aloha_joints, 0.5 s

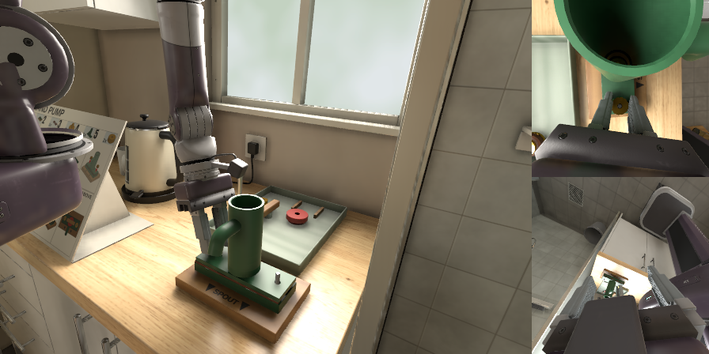R joints 4 7 -5 132 34 51 26, 342 -112 324, 3 43 -90, -80 -53 -28, 94. L joints 74 3 68 106 -100 -20 -166, 197 381 75, 33 -9 -94, -22 -98 2, 29. Torso joints 861. Base. Camera 493 44 375, -47 81 -35, 85 52 6
[1.286, 0.050, 1.181, 1.846, -1.737, -0.356, -2.898, 0.31, 0.075, 0.114, -0.082, 2.312, 0.594, 0.894, 0.460, 1.00, 0.861, 0.000, 0.000, 0.000]

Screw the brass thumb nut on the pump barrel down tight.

[1.201, 0.243, 1.024, 1.673, -2.614, -0.508, -2.843, 0.20, 0.070, 0.113, -0.083, 2.311, 0.591, 0.894, 0.468, 1.00, 0.860, 0.000, 0.000, 0.000]
